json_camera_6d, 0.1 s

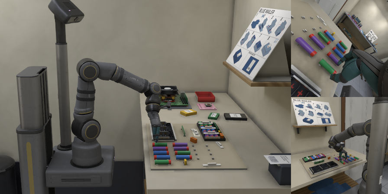R 47 180 1652, -1 96 27, 4 27 -96, 24, tips 12 14 104, 13 65 105, 5 36 62. Base. Camera 668, 1 -96 -27
{"arm": {"position": [0.047, 0.180, 1.652], "rotation": [0.999, -0.002, 0.037, 0.037, 0.268, -0.963], "gripper": 0.024, "thumb": [0.012, 0.014, 0.104], "index": [0.013, 0.065, 0.105], "middle": [0.005, 0.036, 0.062]}, "base": [0.000, 0.000, 0.000]}

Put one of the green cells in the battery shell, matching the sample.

{"arm": {"position": [0.046, 0.188, 1.654], "rotation": [0.999, -0.002, 0.037, 0.037, 0.268, -0.963], "gripper": 0.021, "thumb": [0.012, 0.018, 0.104], "index": [0.013, 0.062, 0.105], "middle": [0.005, 0.036, 0.062]}, "base": [0.000, 0.000, 0.000]}
